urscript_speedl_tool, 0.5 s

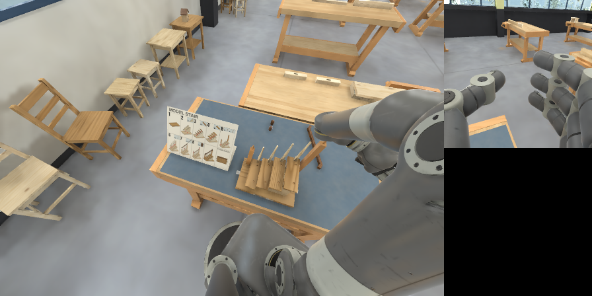R 552 385 137, 75 4 -66, -67 0 -75, 32, tips 0 -29 176, 30 27 178, 0 27 178, -30 26 178. Base. Camera 866, 0 84 54, 100 0 0

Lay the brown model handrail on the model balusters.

speedl(in_tool([0.000, 0.000, -0.002, 0.00, 0.00, 0.00]), a=5)
rq_move(201)
set_thumb([0.000, 0.000, 0.000])
set_index([0.000, 0.000, 0.000])
set_middle([0.000, 0.000, 0.000])
set_ring([0.000, 0.000, 0.000])
set_base([0.106, -0.006, -0.217])
